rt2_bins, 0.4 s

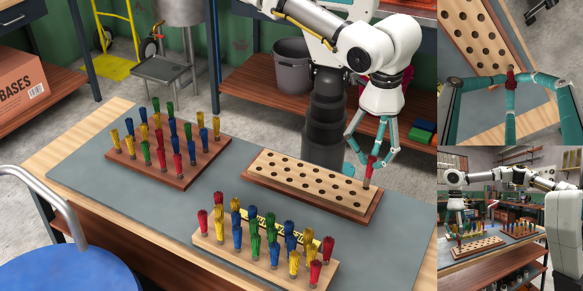R 491 235 975, -1 1 -100, -44 90 2, 14, tips 0 -12 198, 12 7 199, -12 7 199. Base. Camera 1303 336 1659, -66 -40 -63, -47 88 -6

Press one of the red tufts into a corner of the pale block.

0 126 129 126 128 128 128 235 128 128 128 128 128 128 128 128 128 128 128 128
